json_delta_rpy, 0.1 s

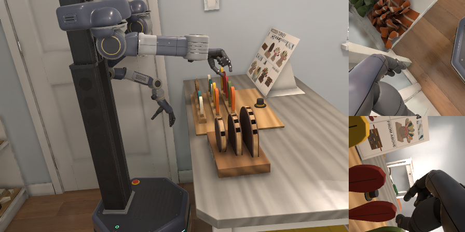R 478 72 927, 47 -53 -71, 87 39 30, 15, tips 15 26 124, 15 68 125, 6 44 74, -10 40 66, -22 40 59. L 92 360 562, -42 0 -91, -91 0 42, 96, tips 15 12 123, 21 -106 124, 4 -106 125, -13 -107 122, -28 -104 102. Base. Camera 470 -1275 1310, -17 90 -40, 99 13 -11

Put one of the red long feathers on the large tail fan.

{"right": {"position": {"x": -0.1, "y": -0.1, "z": -9.8}, "rotation": {"roll": 0.2, "pitch": 0.1, "yaw": 0.3}, "grip": 0.10, "thumb": {"thumb_x": 0.1, "thumb_y": 1.7, "thumb_z": 0.0}, "index": {"index_x": 0.1, "index_y": -2.1, "index_z": 0.1}}}
